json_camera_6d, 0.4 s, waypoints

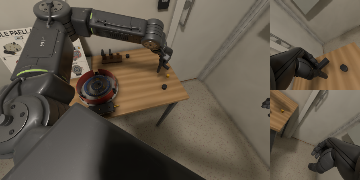R 499 75 389, 0 53 85, 16 -84 52, 20, tips 10 22 104, 18 55 105, 3 55 105, -8 34 56, -18 33 50. L 138 -132 522, -2 52 85, -79 51 -33, 7, tips 14 -30 105, 18 -50 106, 5 -49 105, -8 -34 55, -18 -33 50. Base. Head 29 58. Camera 542, 0 -54 -84
{"right": {"position": [0.499, 0.075, 0.389], "rotation": [-0.987, -0.137, 0.084, 0.161, -0.836, 0.524], "gripper": 0.020, "thumb": [0.010, 0.022, 0.104], "index": [0.018, 0.055, 0.105], "middle": [0.003, 0.055, 0.105], "ring": [-0.008, 0.034, 0.056], "little": [-0.018, 0.033, 0.050]}, "left": {"position": [0.138, -0.132, 0.522], "rotation": [0.607, 0.685, -0.403, -0.794, 0.512, -0.327], "gripper": 0.007, "thumb": [0.014, -0.030, 0.105], "index": [0.018, -0.050, 0.106], "middle": [0.005, -0.049, 0.105], "ring": [-0.008, -0.034, 0.055], "little": [-0.018, -0.033, 0.050]}, "base": [0.000, 0.000, 0.000], "head": [0.508, 1.004]}

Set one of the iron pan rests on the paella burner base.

{"right": {"position": [0.499, 0.075, 0.389], "rotation": [-0.987, -0.136, 0.085, 0.161, -0.836, 0.526], "gripper": 0.020, "thumb": [0.010, 0.021, 0.104], "index": [0.018, 0.055, 0.105], "middle": [0.003, 0.055, 0.105], "ring": [-0.009, 0.034, 0.056], "little": [-0.018, 0.033, 0.050]}, "left": {"position": [0.138, -0.133, 0.523], "rotation": [0.607, 0.684, -0.404, -0.794, 0.511, -0.328], "gripper": 0.000, "thumb": [0.013, -0.044, 0.100], "index": [0.018, -0.046, 0.104], "middle": [0.005, -0.039, 0.101], "ring": [-0.009, -0.034, 0.055], "little": [-0.017, -0.033, 0.049]}, "base": [0.001, -0.013, 0.161], "head": [0.508, 1.004]}
